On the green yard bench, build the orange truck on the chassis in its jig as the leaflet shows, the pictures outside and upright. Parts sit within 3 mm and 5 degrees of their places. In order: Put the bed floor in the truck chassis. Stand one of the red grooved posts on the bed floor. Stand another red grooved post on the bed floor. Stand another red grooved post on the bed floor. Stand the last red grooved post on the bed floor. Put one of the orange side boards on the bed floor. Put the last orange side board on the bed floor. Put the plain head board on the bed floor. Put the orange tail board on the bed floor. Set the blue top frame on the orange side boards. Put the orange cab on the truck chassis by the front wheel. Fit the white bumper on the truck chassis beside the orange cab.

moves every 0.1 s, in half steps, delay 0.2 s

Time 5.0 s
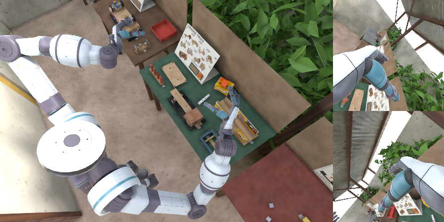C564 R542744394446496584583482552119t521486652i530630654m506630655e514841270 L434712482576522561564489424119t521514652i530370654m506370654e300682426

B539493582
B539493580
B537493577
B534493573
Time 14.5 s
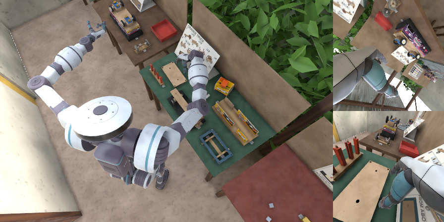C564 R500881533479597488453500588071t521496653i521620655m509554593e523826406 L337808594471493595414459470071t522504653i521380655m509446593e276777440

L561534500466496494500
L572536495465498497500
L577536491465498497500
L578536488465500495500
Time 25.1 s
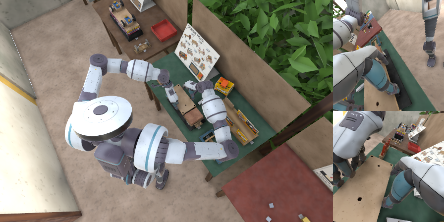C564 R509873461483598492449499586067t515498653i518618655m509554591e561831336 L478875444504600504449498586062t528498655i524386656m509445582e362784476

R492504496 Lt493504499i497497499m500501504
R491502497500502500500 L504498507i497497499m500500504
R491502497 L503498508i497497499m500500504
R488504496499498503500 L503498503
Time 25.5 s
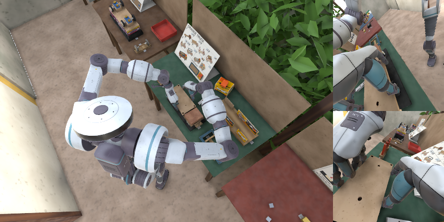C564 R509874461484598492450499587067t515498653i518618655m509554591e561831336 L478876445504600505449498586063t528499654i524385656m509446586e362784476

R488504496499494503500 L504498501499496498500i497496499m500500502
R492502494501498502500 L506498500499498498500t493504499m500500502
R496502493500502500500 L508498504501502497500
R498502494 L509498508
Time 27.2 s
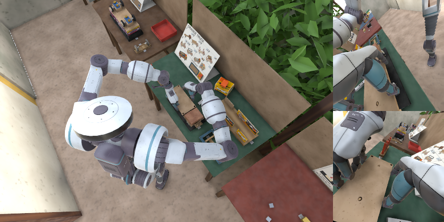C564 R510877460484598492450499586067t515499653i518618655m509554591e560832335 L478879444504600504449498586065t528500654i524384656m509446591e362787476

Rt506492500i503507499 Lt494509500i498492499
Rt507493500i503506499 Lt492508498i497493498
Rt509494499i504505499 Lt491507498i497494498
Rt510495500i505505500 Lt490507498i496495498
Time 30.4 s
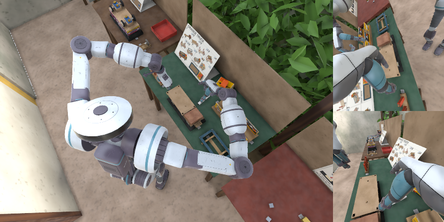C564 R537839445439579509507494600079t521490653i522625654m508554593e572807303 L461836470476590537423459550036t521484653i522409654m509446593e352740475

R554478471498528524500e492480444 L478492566529468499500t500490500i500504500e497462491
R549490471497526522500e475530449 L477502569530464496500t500497500i501506500m500500499e496476493
R541500478498520520500e468556460 L477506575533462493500t500502500i500499500m499500500
R528508484500514513500e475544475 L476514578535460490500t500500501i500499500
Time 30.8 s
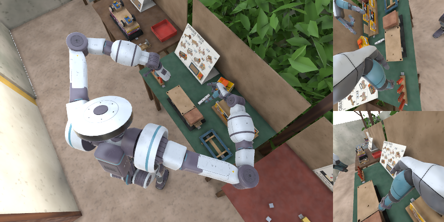C564 R546835440430569519525498597079t521490653i522625654m508554593e571802290 L457834483468583546415453524024t521474653i522413654m509446593e350732474

R513512494500508506500 L475526576535458486500t500499500i500501500
L475530576536460482500t501486497i502515497m500500498
L474542572535462480500t500497500i499500500m501500500
L472554568537464477500i499495501e491566511
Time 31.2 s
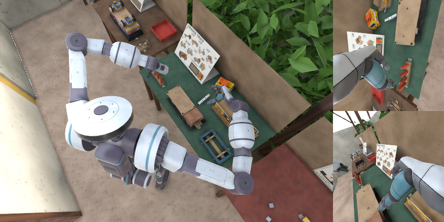C564 R550836438427564525532500595079t521490653i522625654m508554593e567808287 L451837499460574554409460486020t522471653i523417654m508446592e349735474

L475566563538466475500t500504501i499493501m500500501e494580513
L477576558535468473500t500501500e496594512
L479590545528476478500e501600508
L483588531522484484500e504588505
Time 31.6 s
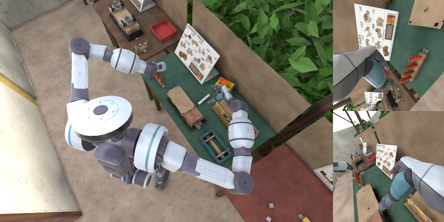C564 R550836438428565524532500595079t521490653i522625654m508554593e568808287 L446849513457567561412484455022t522471653i523413654m509446593e347751477

L489572518515490489500e507568502
L494556506510496492500e507550502
L497526503e504524499
hold
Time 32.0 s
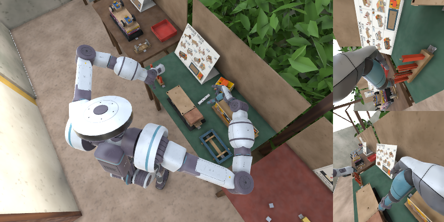C564 R550836439428565524532500595079t521490653i522625654m508554593e568808287 L443863519457563565416498446021t522471653i523413654m508446593e348765477

hold
hold
hold
hold
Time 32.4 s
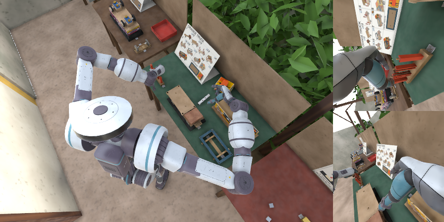C564 R550836438428565524532500595079t521490653i522625654m508554593e568808287 L443865518458563565415498447021t522471653i523413654m508446593e348766477

R501498502
hold
hold
hold
L497506505500498500500
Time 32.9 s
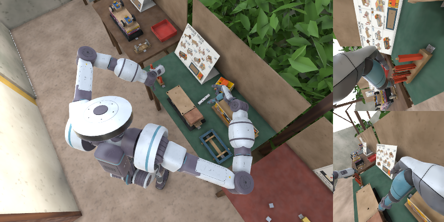C564 R550836439428565524531500595079t521490653i522625654m508554593e568807287 L443865518458563565415498447021t522471653i523413654m508446593e348766477

L495514510t500498500
L492520513t500495500i500503500
L489524516501500497500
L489524516i500503500
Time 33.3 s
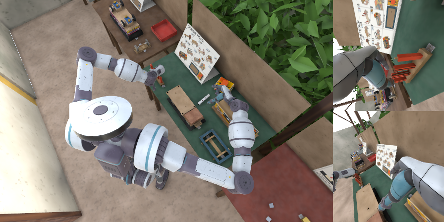C564 R550836439428565524532500595079t521490653i522625654m508554593e568807287 L442867520457563565416498446019t522469653i523414654m508446593e348767477

L488524515t500501500i500499500
L492520513500498500500t500496499i500503499m500500499
L492518509t499500500i500500501m500500501e503506501
R500500500 L497510505t500501500i500499500m500500501
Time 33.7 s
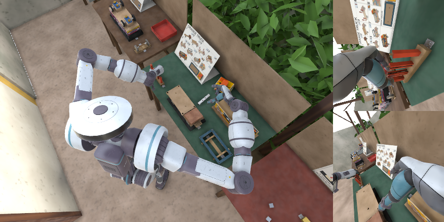C564 R550836439428565524532500595079t521490653i522625654m508554593e568807287 L439872523457563565416499446015t522466653i523416654m508446592e346771477

Lt500495499i500505499m500500499
Lt500500501i500502500m500499500
Lt500500501m500499500
Lt501495499i501505499m500500498
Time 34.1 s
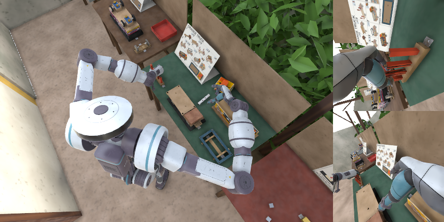C564 R550836439428565524532500595079t521490653i522625654m508554593e568807287 L439873524457563565416499445011t522464653i523419654m509446592e347771477

Lt500498500i500501500m500500501
Lt500496500i500503500
Li500501501
Lt499497500i500503500
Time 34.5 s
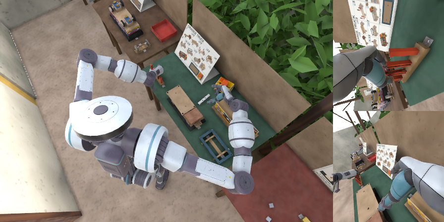C564 R550836439428565524532500595079t521490653i522625654m508554593e568807287 L439873524457563565416499445008t522461653i523421654m509445593e347771477

Lt500496500i501504500
Lt500496500i501504500
Lt500496500i500504500
Lt500497499i500503499m500500499
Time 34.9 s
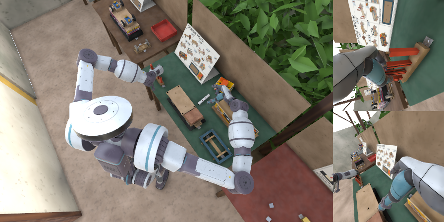C564 R550836439428565524532500595079t521490653i522625654m508554593e568807287 L439873524457563565416499445003t521458653i524424655m509445593e347771477

Lt501491497i501509497m500501496
Lt502485495i503515495
Lm500500496
Lt501485495i502515495m500500496
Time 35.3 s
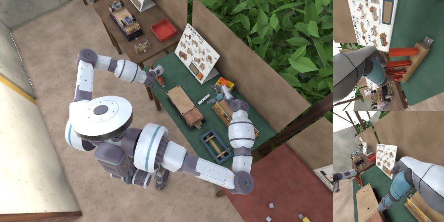C564 R550836439428565524532500595079t521490653i522625654m508554593e568807287 L439873524457563565416499445000t522456653i524425654m509446590e347771477

L500498500m500500496
L500488500m500500496
L500476500
L499468498m500500496
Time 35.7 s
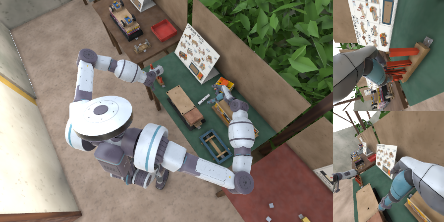C564 R550836439428565524532500595079t521490653i522625654m508554593e568807287 L439872524457563565416499445000t521456653i524425654m509446585e347771477

L499470498
L500480500m500500496
hold
Lt503486495m500499498
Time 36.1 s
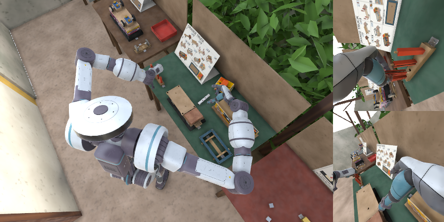C564 R549836439428565524531500595079t521490653i522625654m508554593e568807287 L439867524457563565416499445000t520456652i524426654m509445580e345768477

hold
L500496500e504492501
L500482500e500484500
L502464499501500497500e493476498
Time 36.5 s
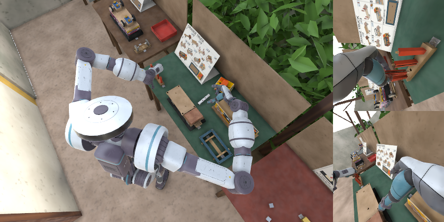C564 R550836439428565524532500595079t521490653i522625654m508554593e568807287 L439867524457563565416499445001t521456652i524426654m509445579e345767477

L502440499e487466498
L505422496501498497500e487456498
L520414483e500454500
L540418468501498497500e522456501
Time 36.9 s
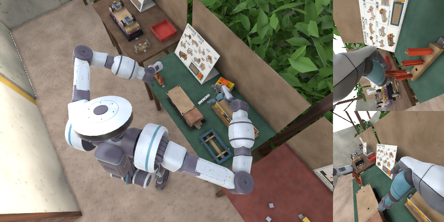C564 R550836439428565524531500595079t521490653i522625654m508554593e568808287 L440855523458563565416501445001t521456652i524426654m509445579e343760477

L565442449e553474506
L582472436502498499500e579496509
L590500429502498499500e594514510
L591514431501498497500e599522507
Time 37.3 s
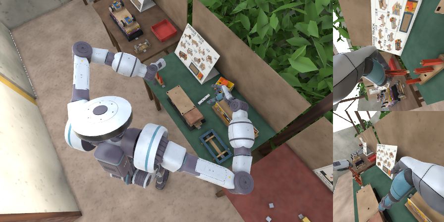C564 R549836438428565524531500595079t521490653i522625654m508554593e568807287 L454843512459563565417503444001t521456652i524426654m509445579e352755477

L589520432e602528502
L588522430501498497500e602532497
L586524429e601536491
L585526431501500497500e599538486
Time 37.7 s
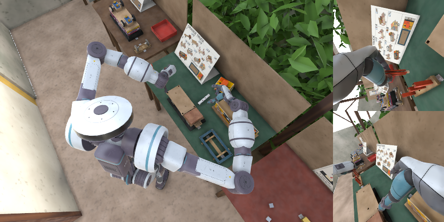C564 R549836439428565524531500595079t521490653i522625654m508554593e568807287 L473847498459564565418505443001t521456652i524426654m509445579e373760478

L575528441503500497500e587536483
L561532450e575536483
L543530464501500497500e552530487
L525526479501500497500t504486496e533524491
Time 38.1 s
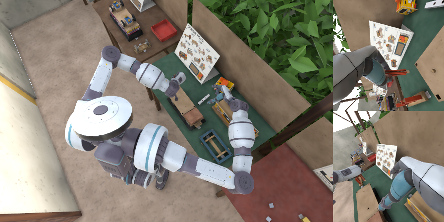C564 R550836439428565524531500595079t521490653i522625654m508554593e568807287 L488853486459563566418507443001t521456652i524426654m509445579e391768474

L510516492
hold
hold
hold
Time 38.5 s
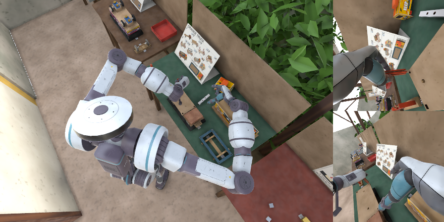C564 R550836439428565524531500595079t521490653i522625654m508554593e568807287 L490856484460563566418508443001t522456653i524426654m509445579e396771473

hold
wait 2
L497502499499502503500
L497502497497504505500
L497502499497504505500
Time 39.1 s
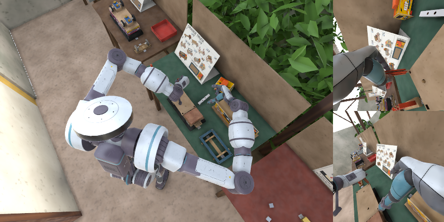C564 R550836439428565524532500595079t521490653i522625654m508554593e568807287 L489856484460563566418507444001t522456653i524426654m509445579e395771473

L499502498
L500506500
L500510500
L500510500
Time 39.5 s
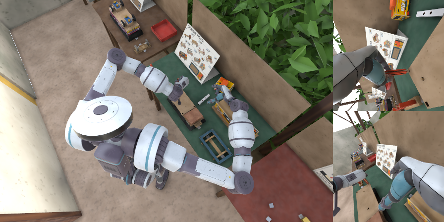C564 R550836439428565524532500595079t521490653i522625654m508554593e568807287 L489857484460563566417505445001t522456653i524426654m509445579e395771473

L500508500
L500506500
L500504500
L500502500
